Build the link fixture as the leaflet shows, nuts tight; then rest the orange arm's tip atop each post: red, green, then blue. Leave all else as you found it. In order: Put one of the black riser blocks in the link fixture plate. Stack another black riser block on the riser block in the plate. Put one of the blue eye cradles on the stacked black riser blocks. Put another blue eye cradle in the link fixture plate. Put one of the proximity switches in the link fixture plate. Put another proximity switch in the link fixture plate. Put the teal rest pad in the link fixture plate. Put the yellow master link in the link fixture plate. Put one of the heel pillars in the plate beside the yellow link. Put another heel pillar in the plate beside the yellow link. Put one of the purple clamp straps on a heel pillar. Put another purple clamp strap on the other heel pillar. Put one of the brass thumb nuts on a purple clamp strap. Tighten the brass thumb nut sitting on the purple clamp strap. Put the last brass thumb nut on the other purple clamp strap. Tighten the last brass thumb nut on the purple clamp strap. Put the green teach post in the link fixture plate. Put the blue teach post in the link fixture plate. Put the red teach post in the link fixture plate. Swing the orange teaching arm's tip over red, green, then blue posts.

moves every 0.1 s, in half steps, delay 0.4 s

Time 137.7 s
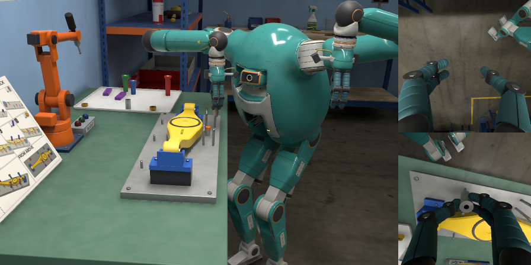C520 R519604615500600496519496402012t500486644i512515645m488515646e457552659 L600572528499600500515500599060t500539645i512462647m488462647e666533560

R499530501
R500516500
R500504500
hold
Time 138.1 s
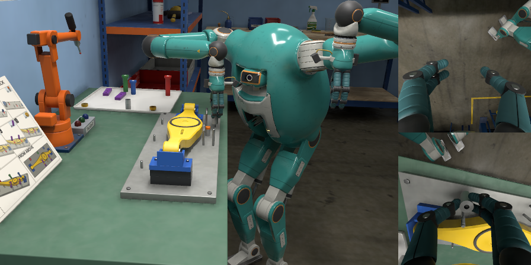C520 R519613615501600497519497402012t500486644i512515645m488515646e457557659 L600572528499600500515500599060t500539645i512462647m488462647e666533560

hold
Rt500507497i500494498m500493497
Rt500501500i500499500m500499500
R499500501t500499500i500502500m500501500
R499494501t500497500i500503500m500503500
R500476500t500496500i500504500m500504500
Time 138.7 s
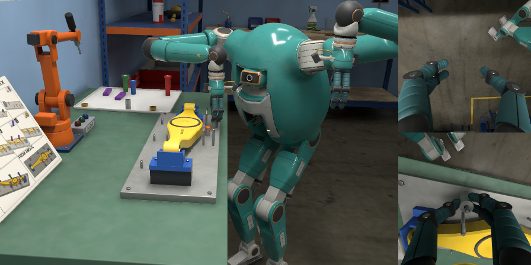C520 R519616615500600496519496402013t500485644i512515646m488515646e457560659 L600572528499600500515500599060t500539645i512462647m488462647e666533560

R499452501t500492500i500507500m500507500
R487420507t500492500i500507500m500507500
R472404518t500494501m500505501
R441426538501502501500i500502501
R412462557
R394488567503502500500e463490637
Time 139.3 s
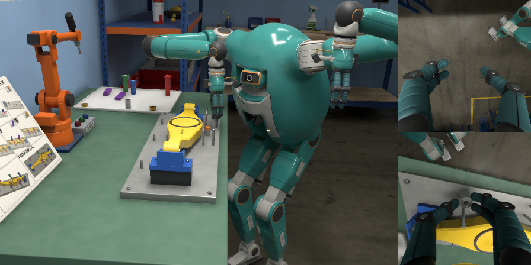C520 R519610616500600496519496402023t500480645i512520646m488520646e457557660 L600572528499600500515500599060t500539645i512462647m488462647e666533560

R390502572e475496648
R387508574503502500500e489498653
R390512574503504500500e506494644
R388512573e520488635
